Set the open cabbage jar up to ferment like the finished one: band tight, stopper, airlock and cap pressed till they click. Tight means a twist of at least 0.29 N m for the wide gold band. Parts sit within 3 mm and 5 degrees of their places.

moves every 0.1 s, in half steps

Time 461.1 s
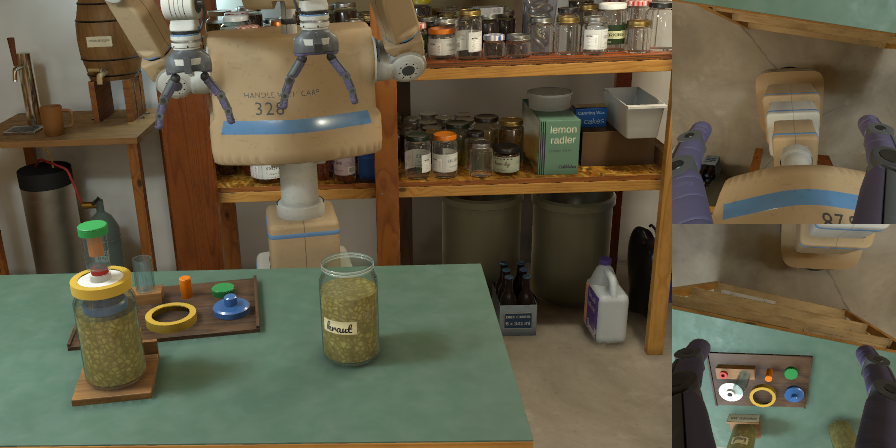C521 R427594658500600500599500512126t500426646i500574647e385522697 L491588665501600500401501488126t500575646i500426647e526523711

R502498503 L502498503
B500500498
B501500493
B502500486
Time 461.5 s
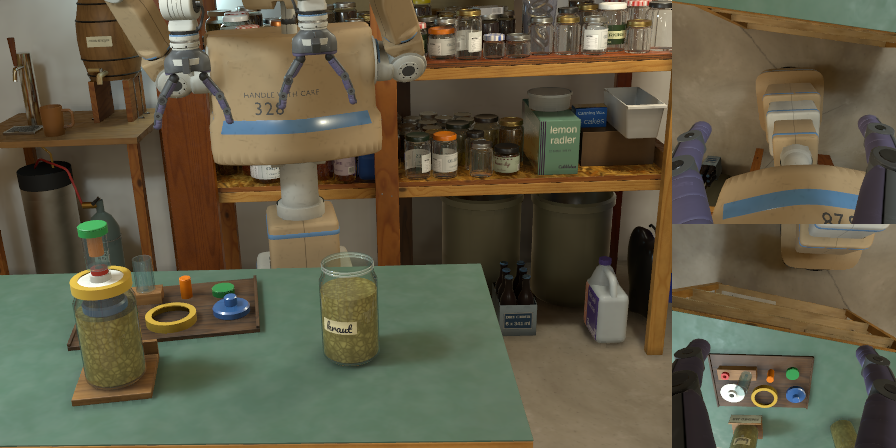C521 R425594659500600500599500511126t500426646i500574647e385522698 L490588665501600500401501489126t500575646i500426647e526523711

B502500479
B503500472
B504500465
B505499458
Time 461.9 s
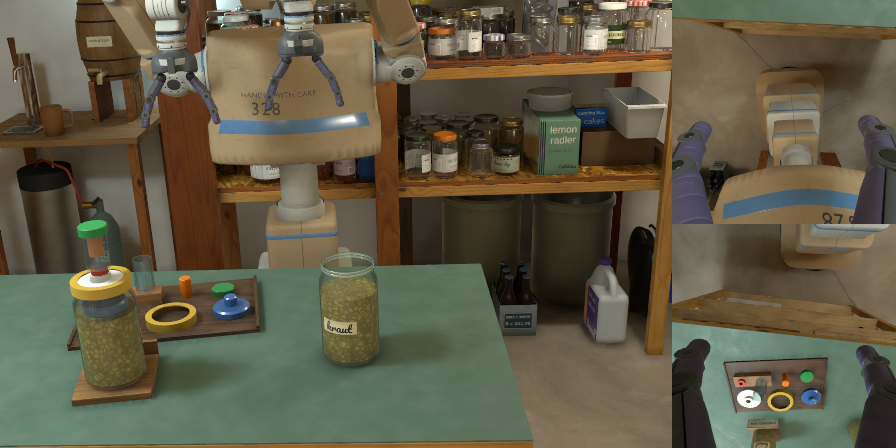C521 R417594662500600500600500501126t500426646i500574647e381522704 L482588662501600500400501498126t500575646i500426647e523523705

B505499452
B505500447
B506500443
B507499437
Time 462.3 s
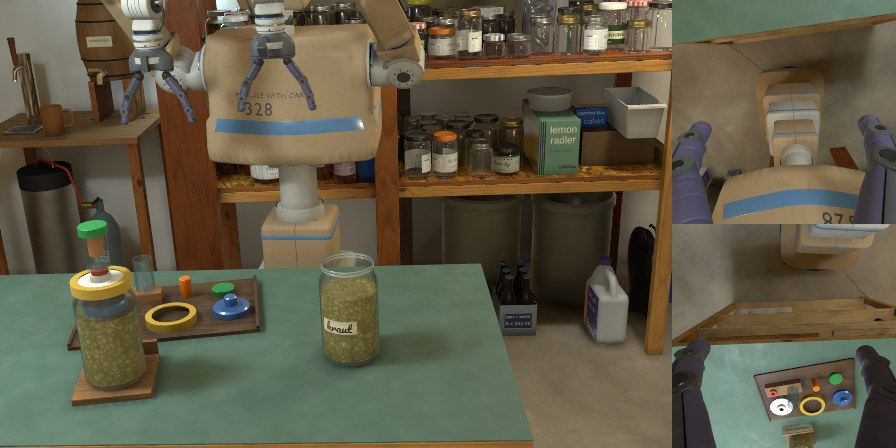C521 R403594670500600500599500484126t500426646i500574647e375522717 L467588659501600500401501515126t500575646i500426647e515523695

B508499433
B508499429
B508499424
B508499423
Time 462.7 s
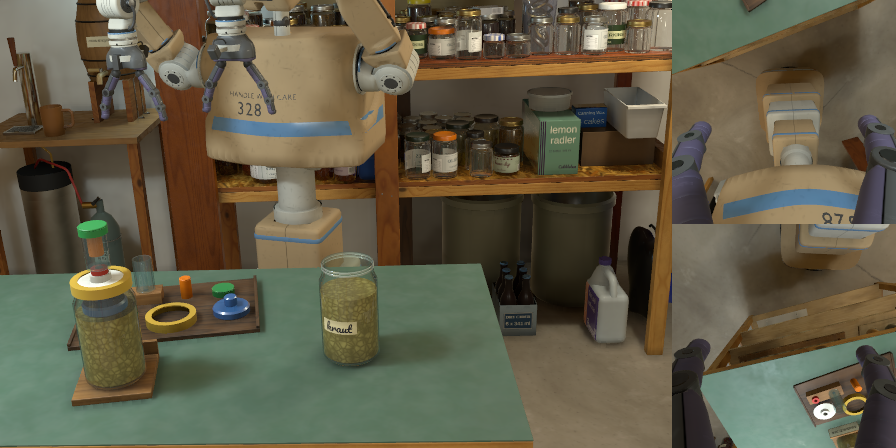C521 R387594684500600500593500463126t500426646i500574647e370522735 L447588659501600500407501537126t500575646i500426647e502523684

B509499419
B509499419
B509499417
B509499417
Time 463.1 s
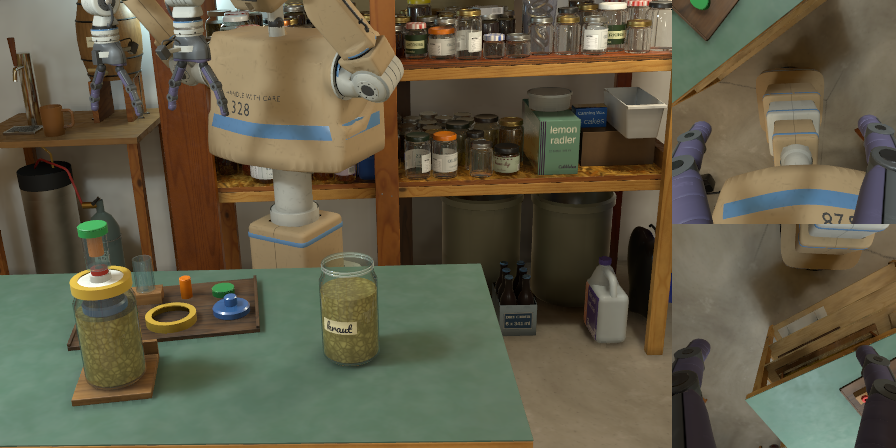C521 R373594703500600500581499441126t500426646i500574647e369522757 L425588664501600500419501559126t500575646i500426647e484523675

B509499416
B509499417
B509499418
B508499422
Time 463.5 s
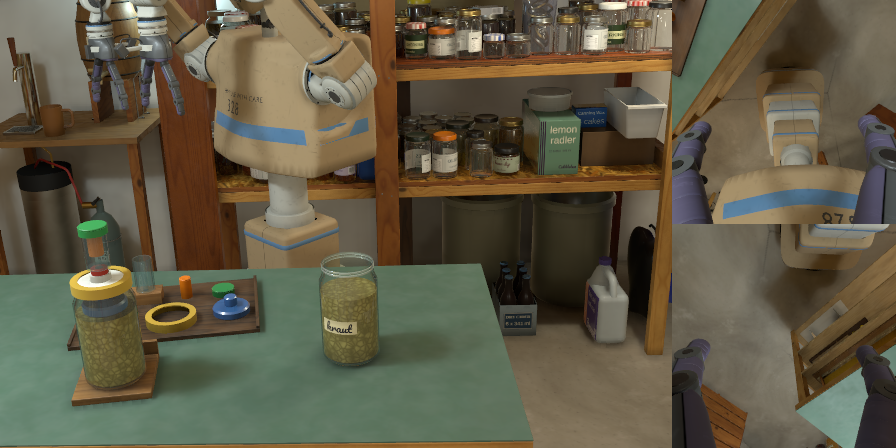C521 R365594726500600500564499423126t500426646i500574647e374522779 L405588675501600500436501577126t500575646i500426647e465523670

B508499423
B508499426
B508499430
B507499435
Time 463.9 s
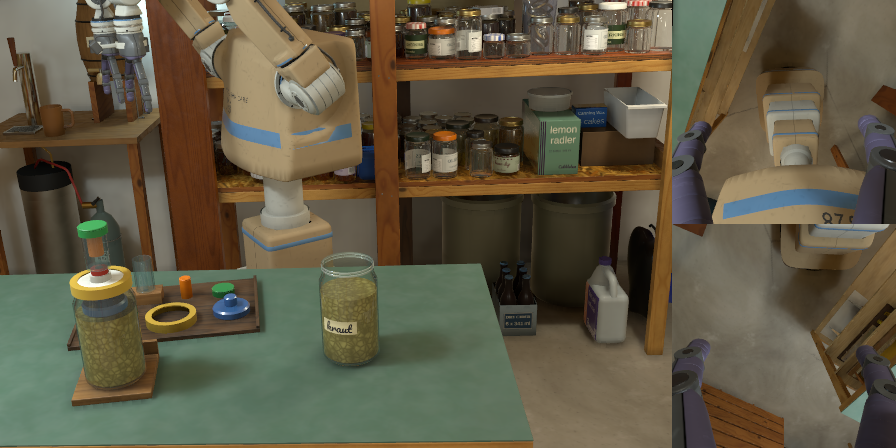C521 R362594747500600500545499411126t500426646i500574647e383522797 L390588688501600499455501589126t500575646i500426647e447523671

B507500440
B506500445
B505499450
B505499457
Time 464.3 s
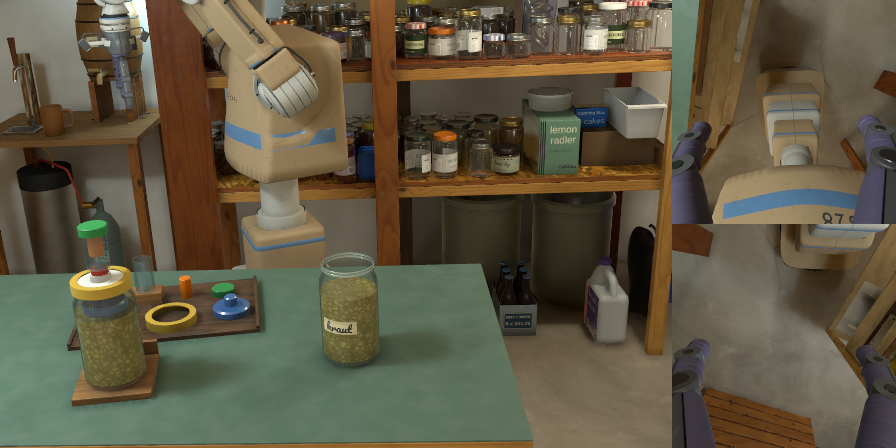C521 R363594762500600500530500405126t500426646i500574647e393522809 L381588700501600499470501595126t500575646i500426647e434523673

B504500462
B503500469
B503500476
B502500483
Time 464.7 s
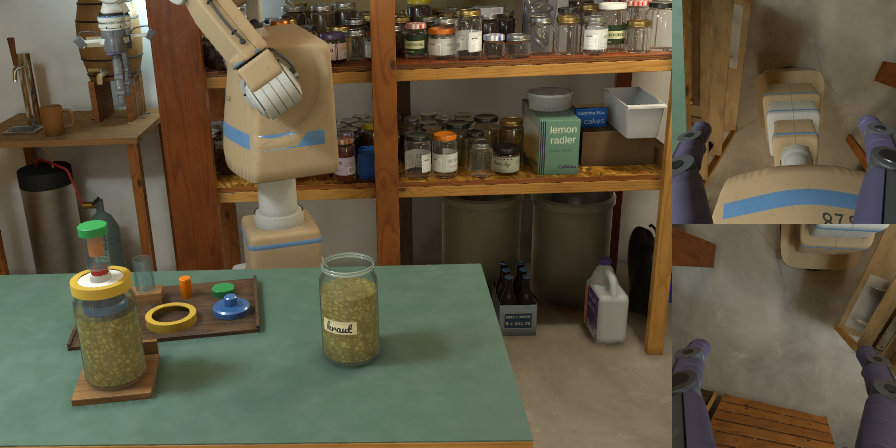C521 R364594770500600500521500402126t500426646i500574647e399522815 L377588707500600499478501598126t500575646i500426647e427523676

B501500490
hold
hold
hold
hold
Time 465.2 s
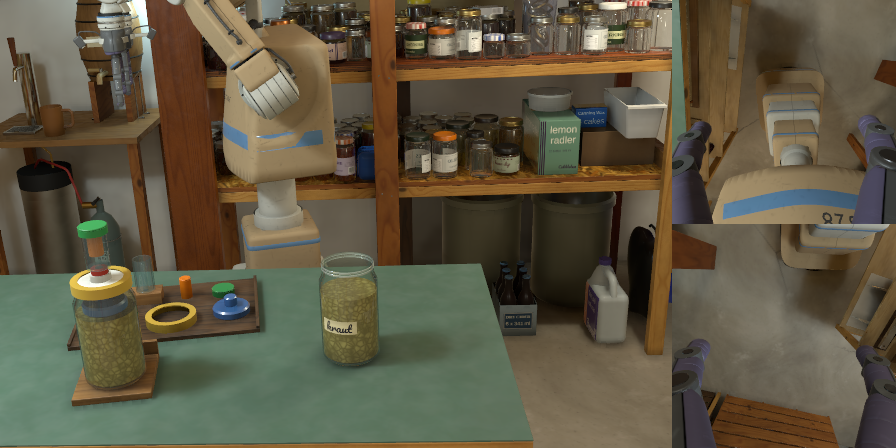C521 R365594771500600500520500402126t500426646i500574647e400522816 L377588707500600499479501598126t500575646i500426647e426523676

L504500500502500499500
L507504500507498496500
L510508501511496491500
L512512500514494489500
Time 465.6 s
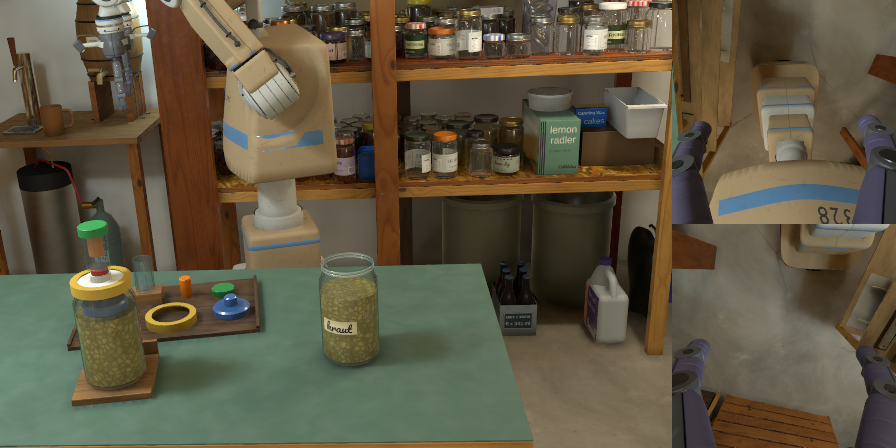C521 R365594771500600500520500402126t500426646i500574647e400522816 L378590708505600505477496597126t500575646i500426647e424524674

L514516503519492484500
L518518503525490480500
L520518502531486477500
L520514498531484474500
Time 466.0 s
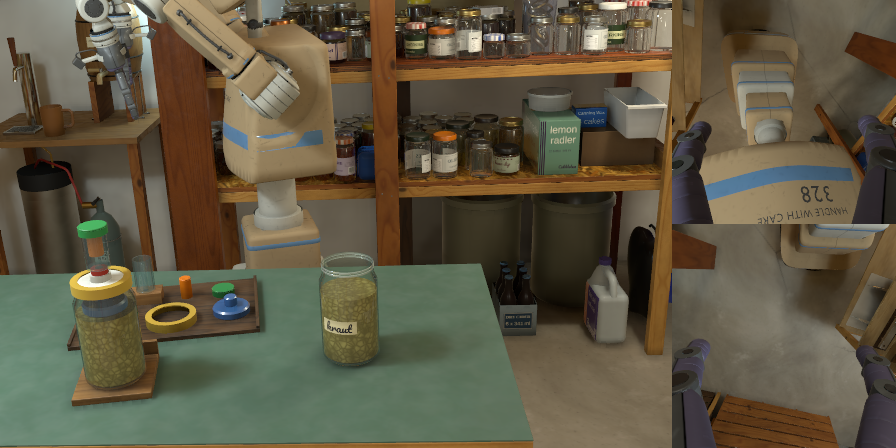C521 R365594771500600500520500402126t500426646i500574647e400522816 L382594710519595525467482593126t500575646i500426647e416530660

L517512494535482472500
L514510489538476470500
L513508478539470467500
L508506467539468467500
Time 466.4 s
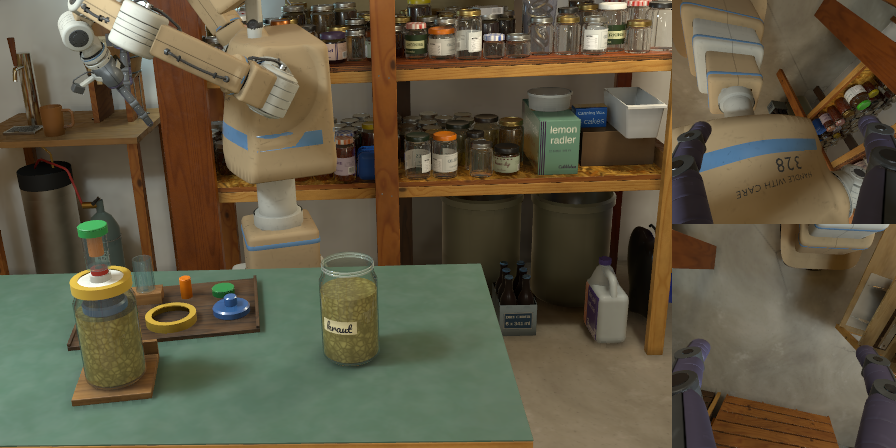C521 R365594771500600500520500402126t500426646i500574647e400522816 L384596707531578554444469577126t500575646i500426647e410545639

L503506454538462466500
L499510440537456464500
L498516422533452462500e542616395
L498524408528446462500e565616403
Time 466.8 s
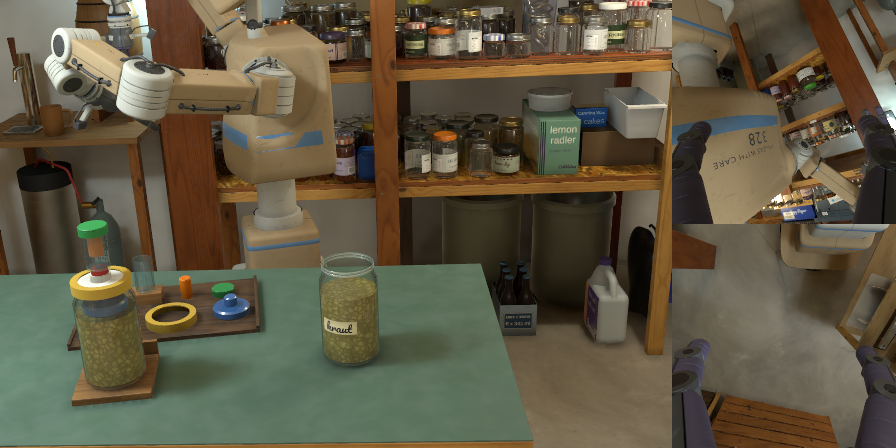C521 R365594771500600500520500402126t500426646i500574647e400522816 L383598693526552581415472544126t500575646i500426647e415568614

L502532398521444462500e585602416
L508540385516440460500e607586422
L519546377510436459500e624568430
L531548374503436458500e633542446
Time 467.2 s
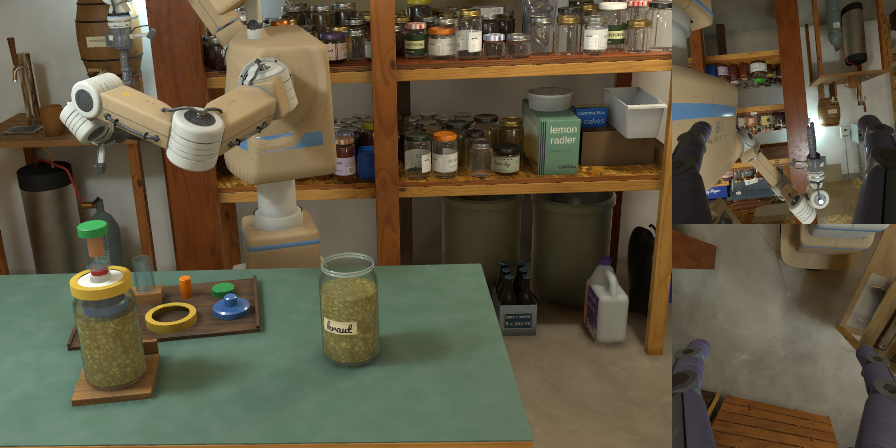C521 R365594771500600500520500402126t500426646i500574647e400522816 L384607668497540592400498497126t500575646i500426647e439588596

L542548376494438459500e631514461
L553548379486440457500e628490477
L563540387479444457500e618462490
L567530399473448458500e605440500
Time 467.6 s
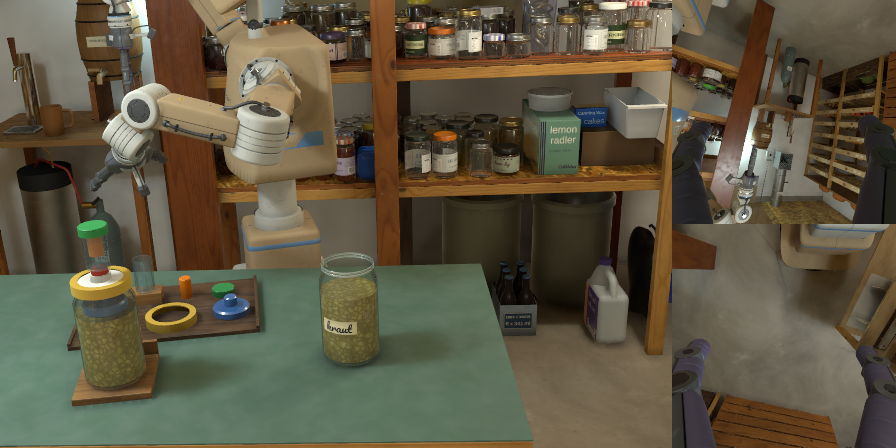C521 R365594771500600500520500402126t500426646i500574647e400522816 L393616644475552582412523458126t500575646i500426647e468586590

L571522408467452461500e590430509
L569510421466458462500e564418517
L564504431461464463500e544404523
L557500440458472465500e524400528
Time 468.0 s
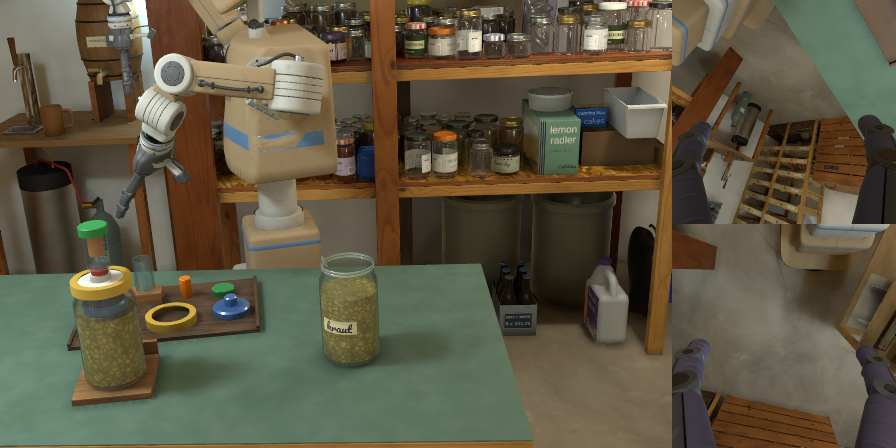C521 R365594771500600500520500402126t500426646i500574647e400522816 L407621624470578555440529426126t500575646i500426647e484567593

L552492447460478468500e505404532
L545490454462484472500e490410534
L537486457463490473500
L528484462465494477500
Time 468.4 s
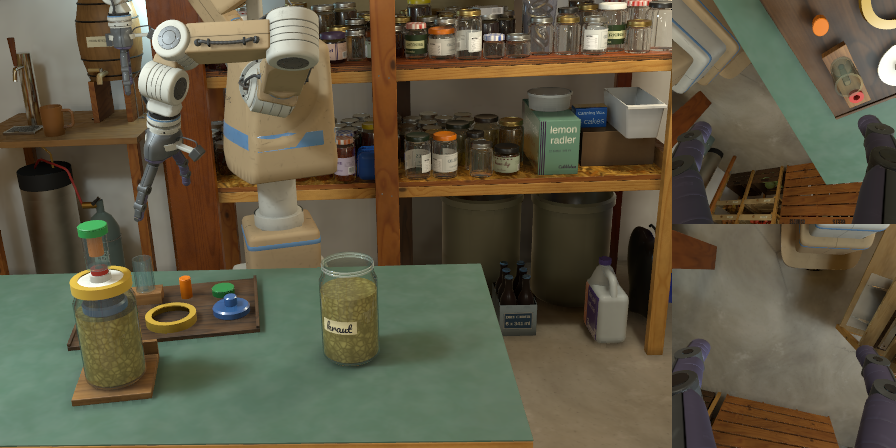C521 R365594771500600500520500402126t500426646i500574647e400522815 L417619611485596522456514411126t500575646i500426647e484547601

L522484470469498479500
L516484476474500483500
L513486483480502486500
L509488488484502489500
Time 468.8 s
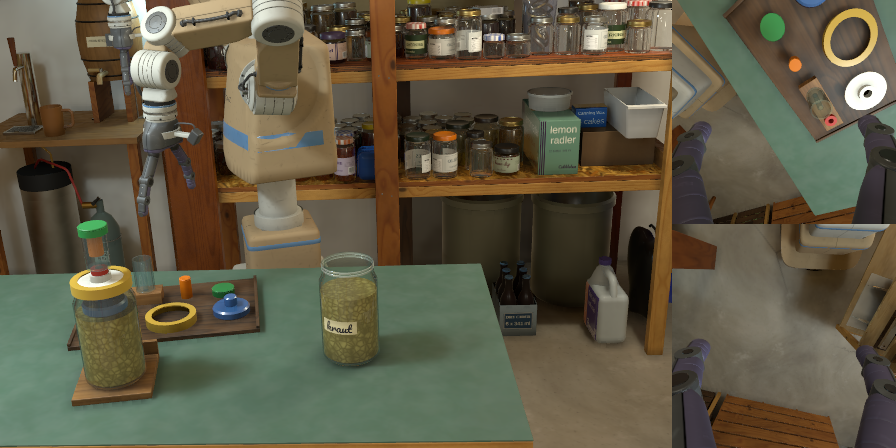C521 R365594771500600500520500402126t500426646i500574647e400522815 L420617605496600506457503410126t500575646i500426647e478536607

L505490492489502493500
L503492498493500497500
hold
L504498502500500500500
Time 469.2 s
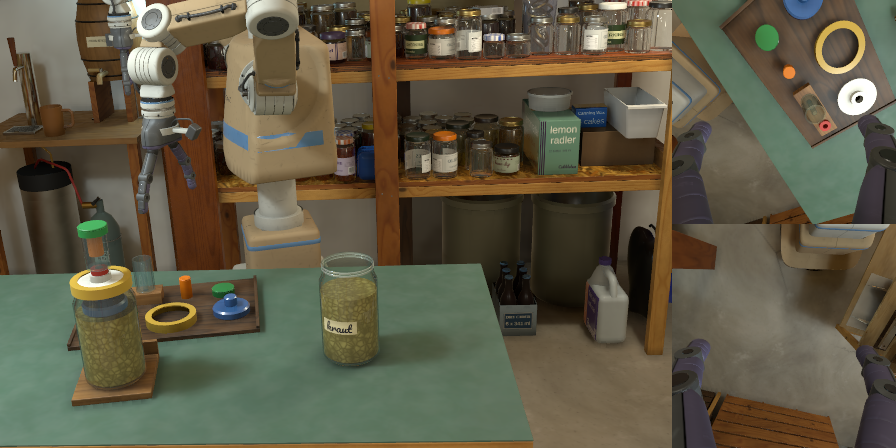C521 R365594771500600500520500402126t500426646i500574647e400522815 L421616604500600500457500410126t500575646i500426647e475534609

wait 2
L501496502
Lt500499500i500501500
L506498499500494500500t500488500i500512500
L514500492500486500500i500512500
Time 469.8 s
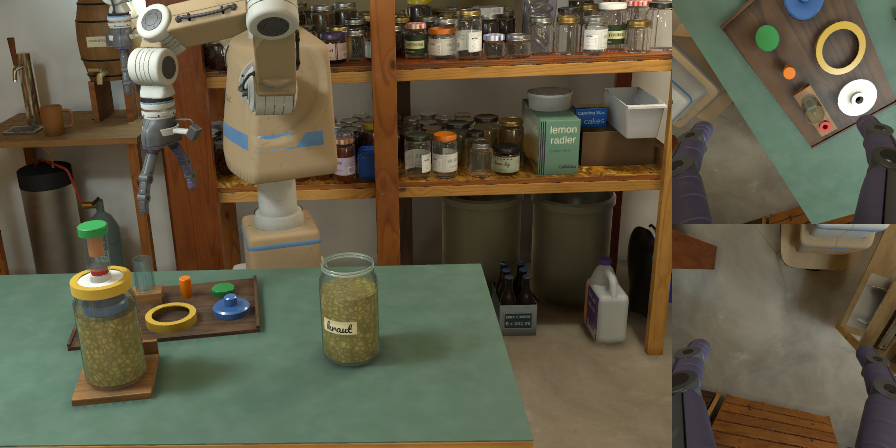C521 R365594771500600500520500402126t500426646i500574647e400522815 L421616604500600500458500409124t500571646i500430647e476534608

L525510483500478500500t500490500i500511500e513500502
L536524474500472500500t500493500i500511500e520506498
L543538467500468500500t500494500i500511500
L551550460497468499500t500495500i500511500
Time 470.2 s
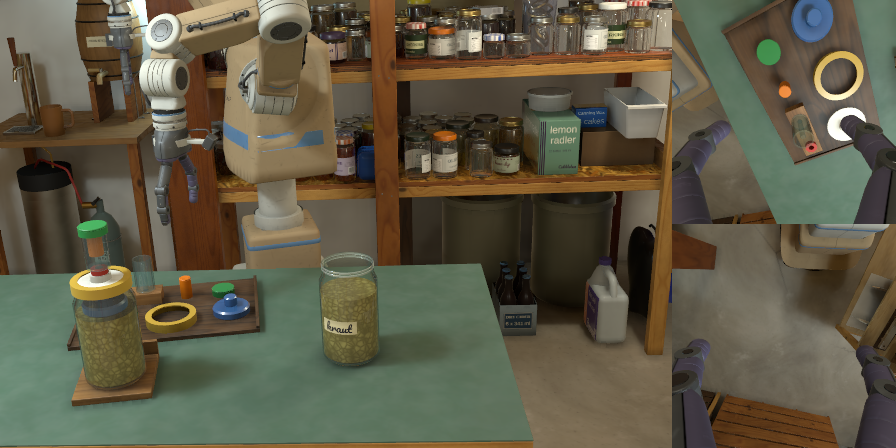C521 R365594771500600500520500402126t500426646i500574647e400522816 L428622598500600501477501403096t500558647i500445647e481537607

L558560456497468499500t500494500i500511500
L559562455500468500500t500493500i500511500
L557564454500468500500t500492500i500511500
L554564458497470499500t500492500i500511500
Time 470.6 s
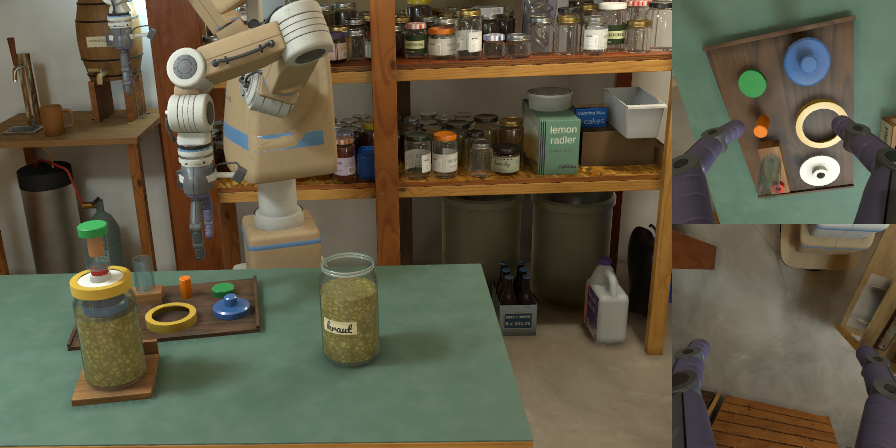C521 R365594771500600500520500402126t500426646i500574647e400522816 L440636587500600501501501400075t500550646i500458647e489546603

L548562464497470499500t500492500i500512500
L538554470497468499500t500492500i500505500
L525542480497470499500t500493500i500505500
L515532491499474498500t500489500i500504500
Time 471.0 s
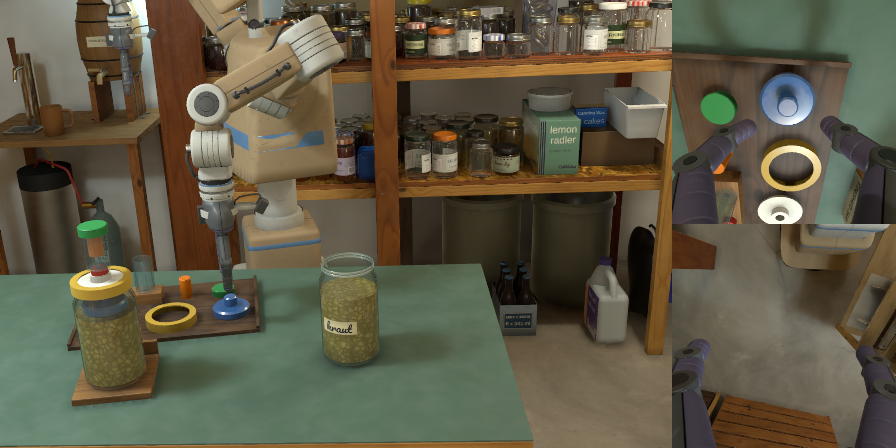C521 R365594771500600500520500402126t500426646i500574647e400522816 L448649580500600500524500403056t500540647i500468647e491552601

L506518499500484500500t500497499i500507498
L504506502t500485497i500524493
Lt500495499i500506499
Lt500485497i500515496
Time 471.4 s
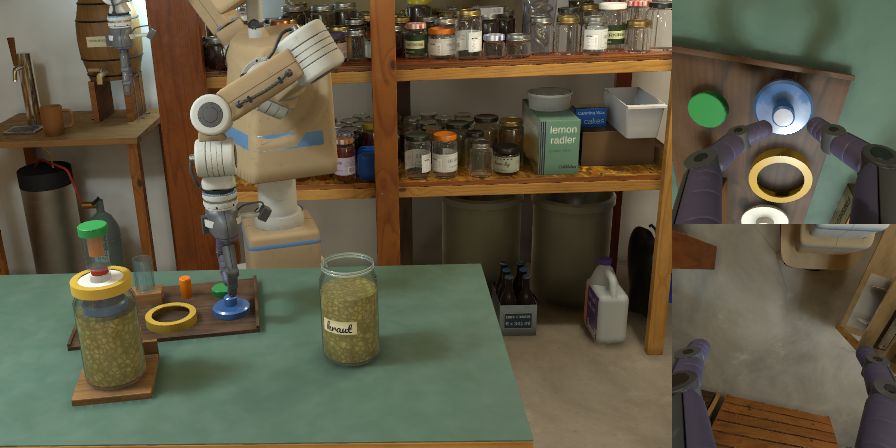C521 R365594771500600500520500402126t500426646i500574647e400522816 L449652580500600501531501405027t500527645i500484643e491553600

Lt500502501i500487503
Li500488503
Lt500507502
L500494504
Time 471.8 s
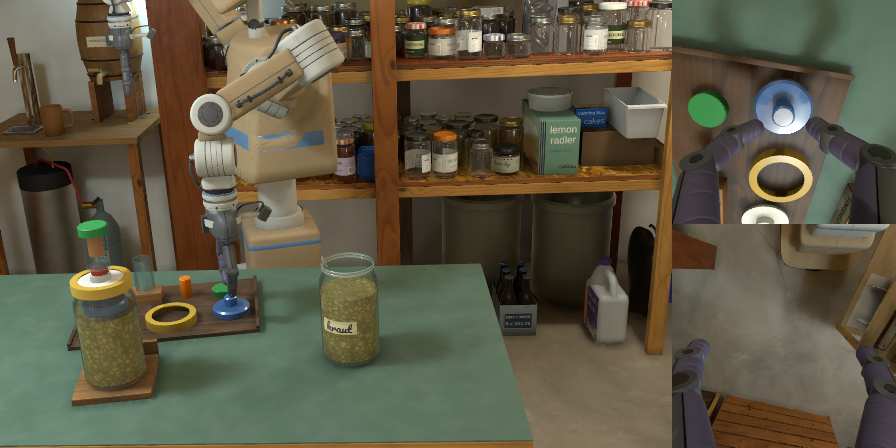C521 R365594771500600500520500402126t500426646i500574647e400522816 L449652580500600501531501405039t500529646i500473647e491553600

hold
L502494503
hold
hold
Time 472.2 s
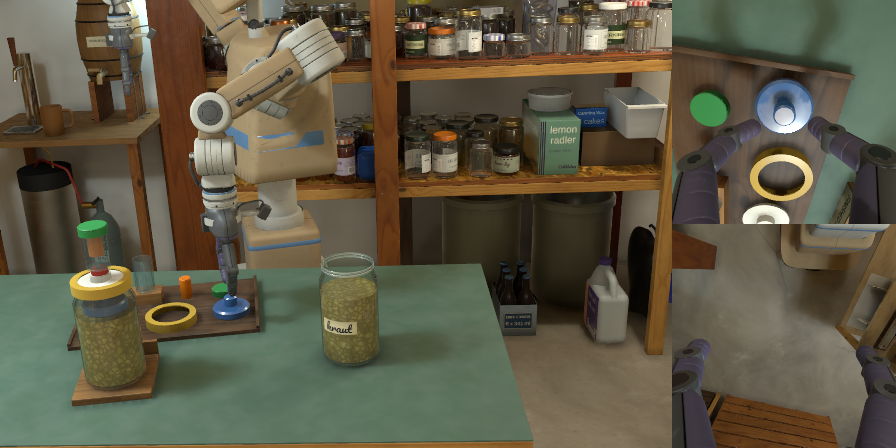C521 R365594771500600500520500402126t500426646i500574647e400522816 L449651580500600501531500405041t500530646i500472647e491553600

L501512502
L501524502
L501526502
L503520501
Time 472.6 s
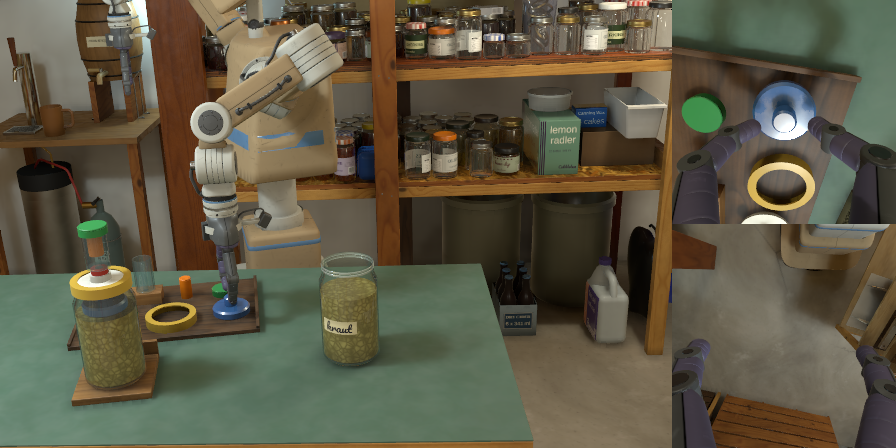C521 R365594771500600500520500402126t500426646i500574647e400522816 L448656580500600501531501405041t500530646i500472647e490556599

hold
L501500502
hold
hold
Lt500495500i500505500
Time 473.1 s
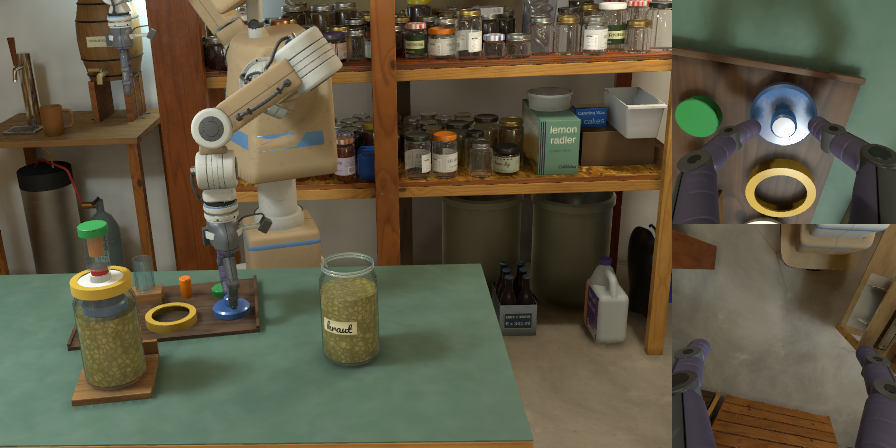C521 R365594771500600500520500402126t500426646i500574647e400522816 L448657580500600501531501405041t500529646i500472647e490556598

hold
Lt500495500i500505500
L502496503t500495500i500505500
Lt500495500i500505500
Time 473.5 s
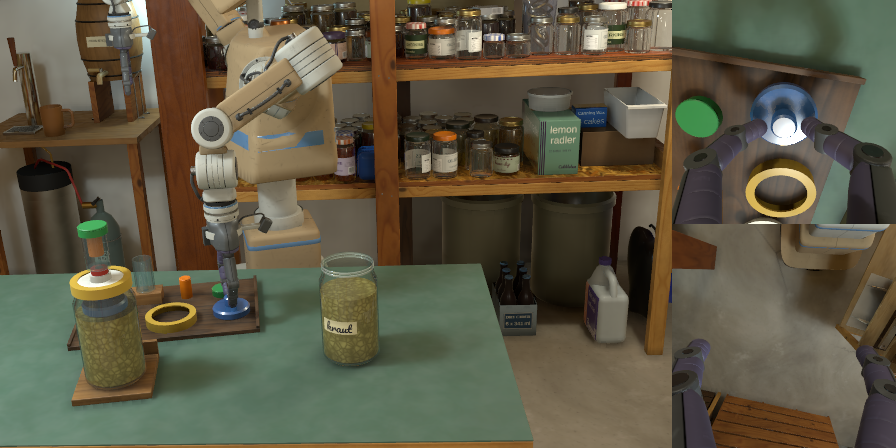C521 R365594771500600500520500402126t500426646i500574647e400522816 L448657580500600501531501405028t500522646i500478647e490556598

Lt500495500i500505500
Lt500495500i500506500
Lt500495500i500506500
Lt500498499i500504499
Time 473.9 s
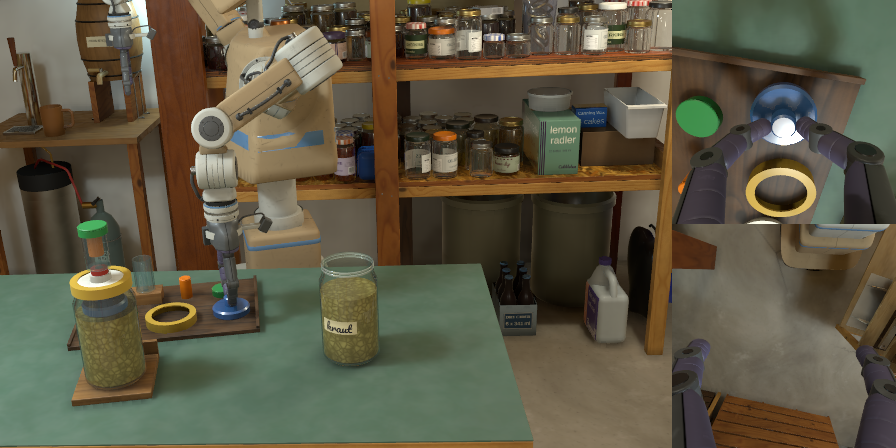C521 R365594771500600500520500402126t500426646i500574647e400522816 L448657580500600501531501405020t500519647i500481648e490556598

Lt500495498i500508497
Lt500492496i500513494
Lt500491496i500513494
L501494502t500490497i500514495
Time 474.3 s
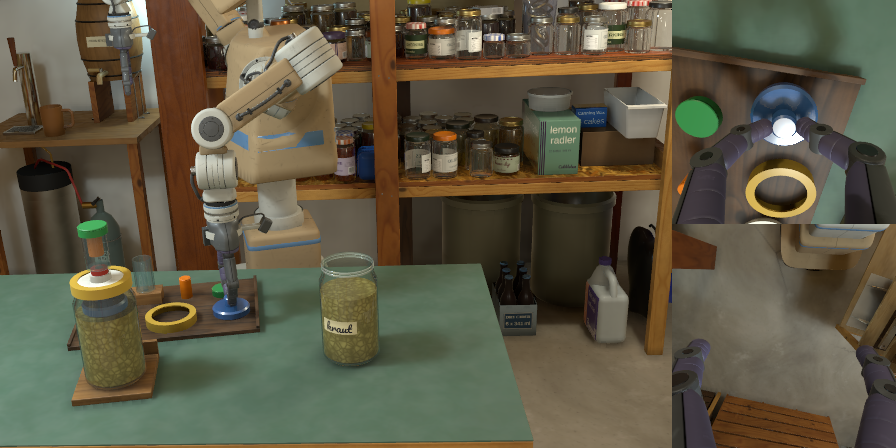C521 R365594771500600500520500402126t500426646i500574647e400522816 L449657580500600501531501405019t500518646i500483646e490556598

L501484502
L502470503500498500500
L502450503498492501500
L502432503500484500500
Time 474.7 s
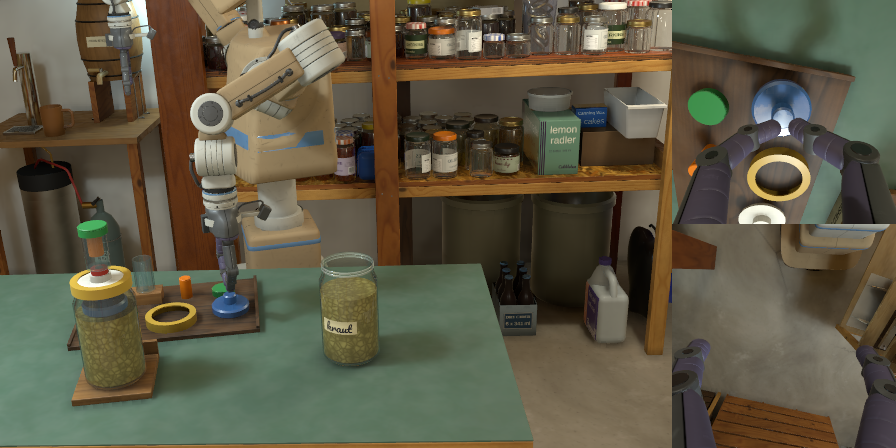C521 R365594771500600500520500402126t500426646i500574647e400522816 L449650580500600500535500406001t500510644i500493643e492553600

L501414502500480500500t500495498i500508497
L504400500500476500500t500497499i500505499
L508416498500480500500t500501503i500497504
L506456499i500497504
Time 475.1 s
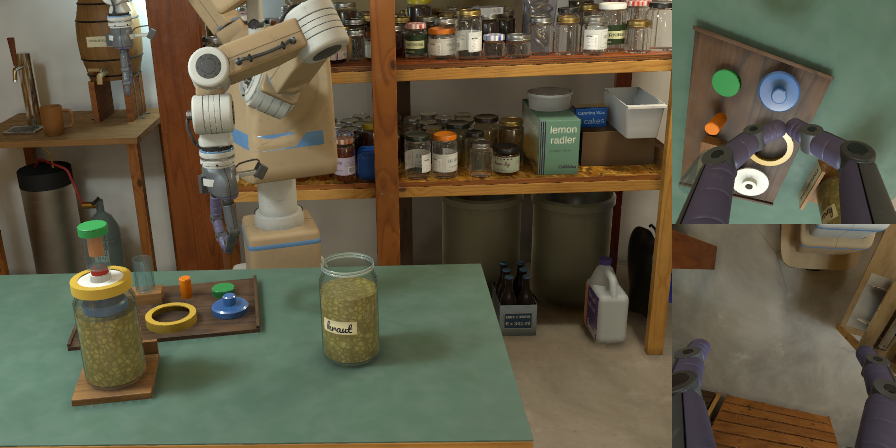C521 R365594771500600500520500402126t500426646i500574647e400522816 L449633580500600500548500412000t500509644i500495644e494545606

Lt500499502i500499503
Lt500496500i500503501
L501498502500498500500t500508500i500490500
L500502504500488500500t500521500i500478500
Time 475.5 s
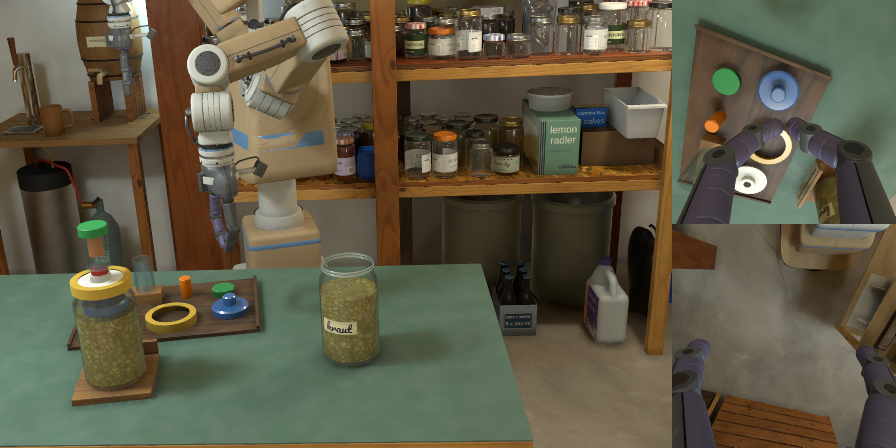C521 R365594771500600500520500402126t500426646i500574647e400522815 L449632579500600500550500413008t500513646i500489647e494544606

L500514507500478500500
L498536508500472500500
L497556507498470501500
L497568507500468500500
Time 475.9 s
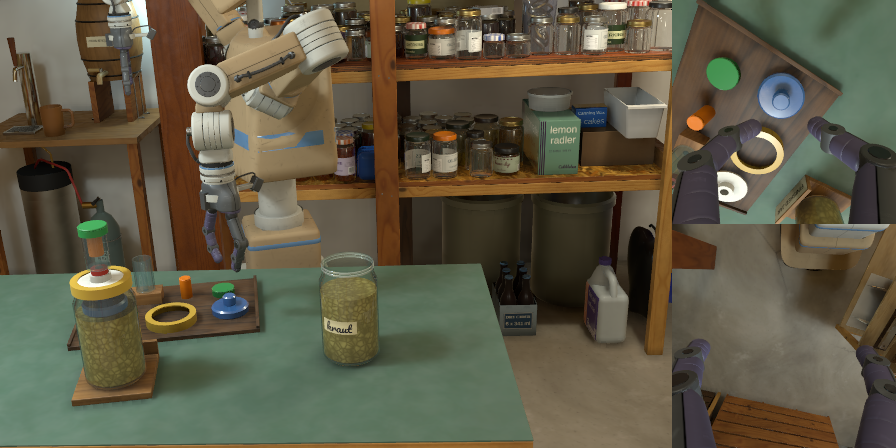C521 R365594771500600500520500402126t500426646i500574647e400522816 L448642580500600500567500426041t500529646i500472647e494549603

L497564507500470500500
L499550505498474501500
L500532504498480501500
L502512503500488500500
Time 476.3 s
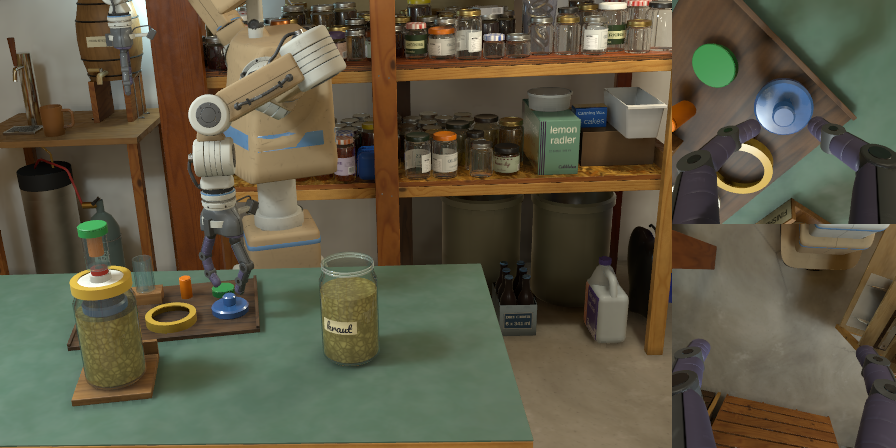C521 R365594771500600500520500402126t500426646i500574647e400522816 L448652581500600500579500439042t500529646i500471647e492556599

hold
L501496502
hold
L501502502
L503512501
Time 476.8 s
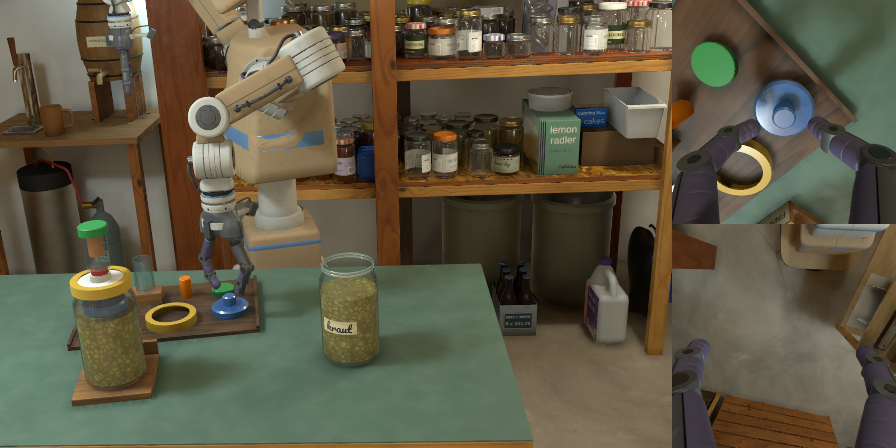C521 R365594771500600500520500402126t500426646i500574647e400522816 L448653581500600500580500440042t500529646i500471647e492556599

L503520501
L502520503
L502514503
L502506503
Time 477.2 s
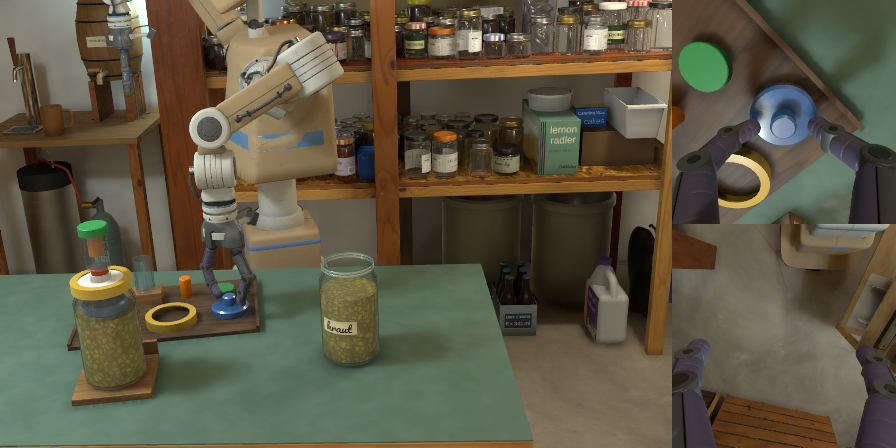C521 R365594771500600500520500402126t500426646i500574647e400522816 L448658581501600500580500440042t500529646i500471647e491558598

hold
L501496502
hold
Lt500495500i500506500
hold
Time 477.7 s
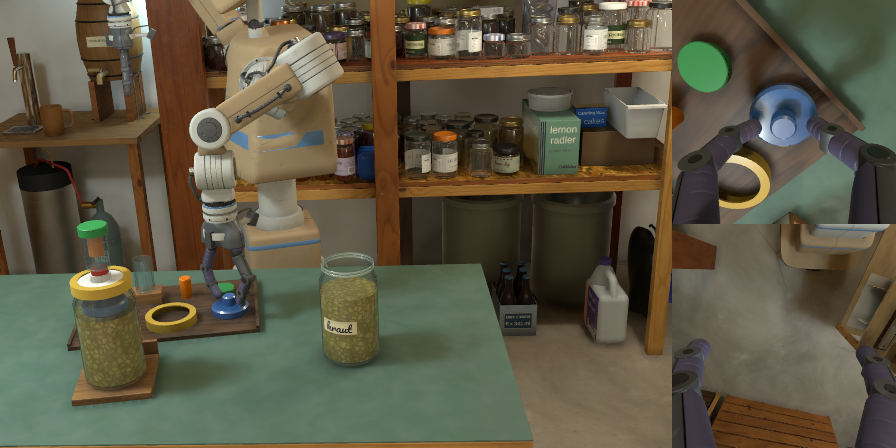C521 R365594771500600500520500402126t500426646i500574647e400522816 L448658581500600500580500440036t500527646i500474647e491558598

L501496502t500495500i500506500
Lt500495500i500506500
Lt500495500i500506500
Lt500495500i500506500
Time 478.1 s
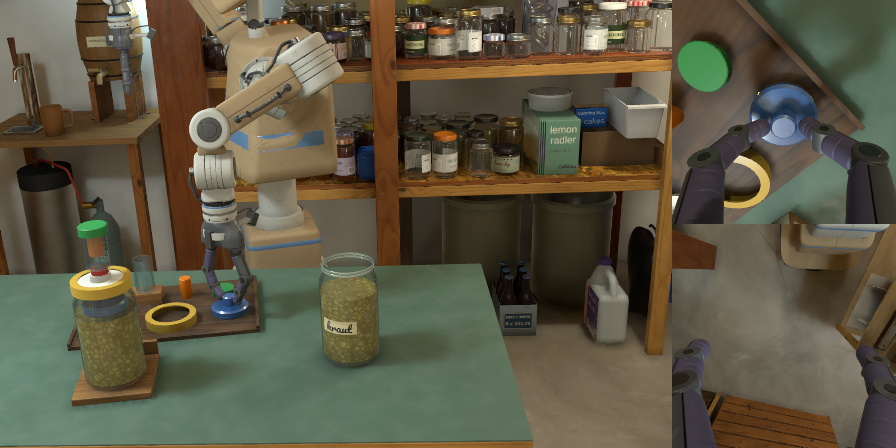C521 R365594771500600500520500402126t500426646i500574647e400522816 L448658581500600500580500440023t500520646i500481647e491558598

Lt500495500i500506500
Lt500495500i500501500
Lt500497499i500506498
Lt500494497i500512495
Lt500491496i500517493
hold
L502492503t500490496
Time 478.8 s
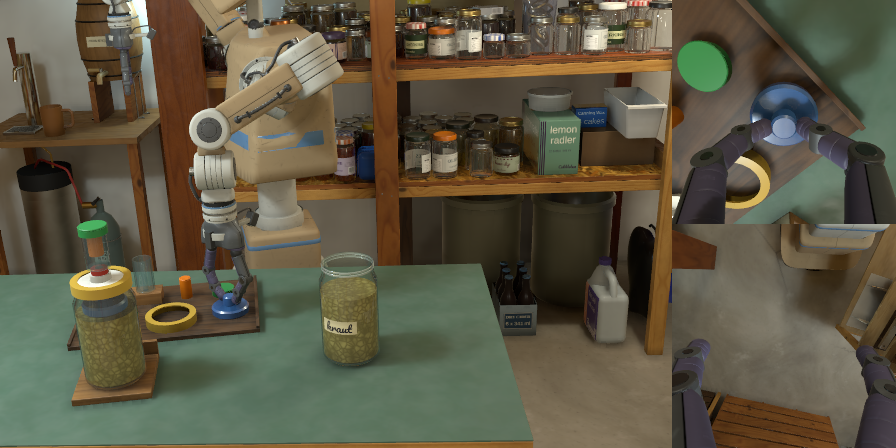C521 R365594771500600500520500402126t500426646i500574647e400522816 L448658581500600500580500440019t500518646i500483647e491559598

L502482503
L501466502498498501500
L501446502498494501500
L502426503501488502500
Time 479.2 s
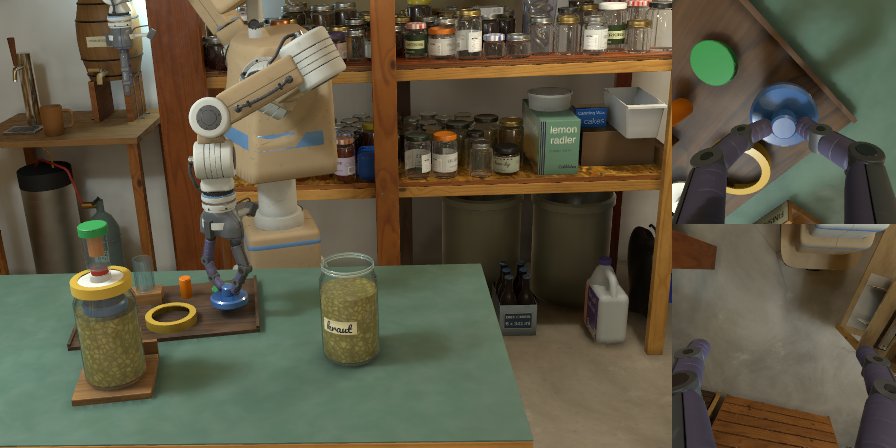C521 R365594771500600500520500402126t500426646i500574647e400522816 L448651581500600499581500442019t500518646i500483647e492555599

L502408503501484502500
L504398500500482500500e501442532
L515396493502480499500e496430540
L527398484502480499500e494426548
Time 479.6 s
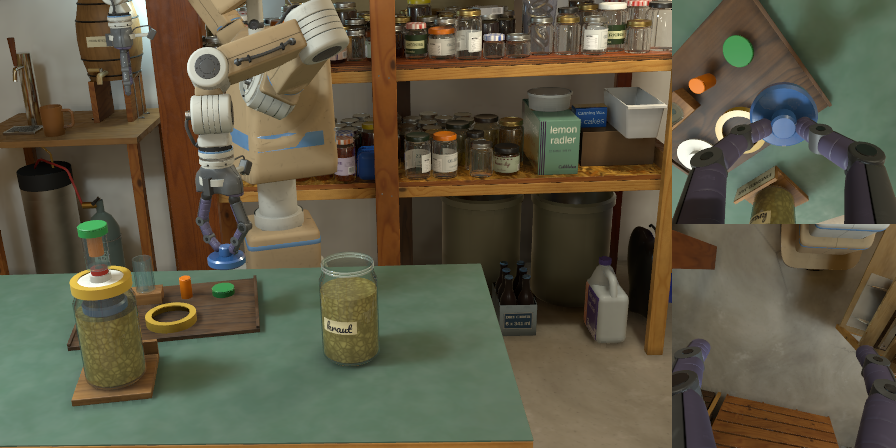C521 R365594771500600500520500402126t500426646i500574647e400522816 L449630580500600500588500453018t500518646i500483647e494543607

L545412470500482500500e498444543
L561428458500482500500e501464532
L574452448500480500500e499480517
L582470442500480500500e494490506
